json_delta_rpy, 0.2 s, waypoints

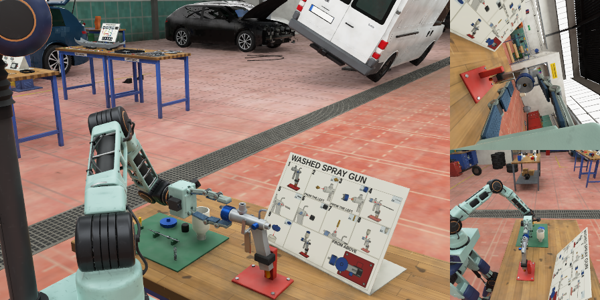R 474 58 175, 2 -100 1, -1 1 100, 61. Base. Camera -471 -679 743, 75 58 -31, 61 -79 0

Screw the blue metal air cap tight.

{"arm": {"position": {"x": 0.1, "y": -0.4, "z": -0.8}, "rotation": {"roll": -0.1, "pitch": 2.5, "yaw": -0.1}, "grip": 0.15}, "base": {"forward": -0.1, "left": 0.3, "turn_left": 0.0}}
